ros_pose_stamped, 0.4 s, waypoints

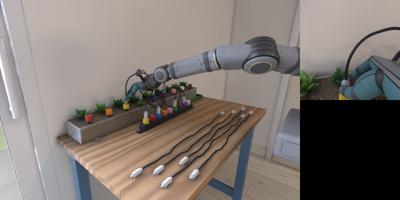R 727 282 123, 43 55 -72, 82 -57 5, 1, tips 15 31 104, 13 51 105, 5 37 53. Base. Camera 128 773 354, 65 -70 -30, -73 -68 -1
pose: {position: {x: 0.7269, y: 0.2817, z: 0.1232}, orientation: {x: -0.817, y: -0.436, z: -0.344, w: 0.152}}
gripper: {position: 0.0007}
thumb: {thumb_x: 0.0147, thumb_y: 0.0310, thumb_z: 0.1038}
index: {index_x: 0.0130, index_y: 0.0512, index_z: 0.1050}
middle: {middle_x: 0.0054, middle_y: 0.0374, middle_z: 0.0526}
base: {forward: 0.0000, left: 0.0000, turn_left: 0.000}

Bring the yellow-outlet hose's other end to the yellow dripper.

pose: {position: {x: 0.7257, y: 0.2833, z: 0.1153}, orientation: {x: -0.818, y: -0.436, z: -0.342, w: 0.153}}
gripper: {position: 0.0000}
thumb: {thumb_x: 0.0167, thumb_y: 0.0630, thumb_z: 0.0858}
index: {index_x: 0.0200, index_y: 0.0203, index_z: 0.0869}
middle: {middle_x: 0.0054, middle_y: 0.0375, middle_z: 0.0526}
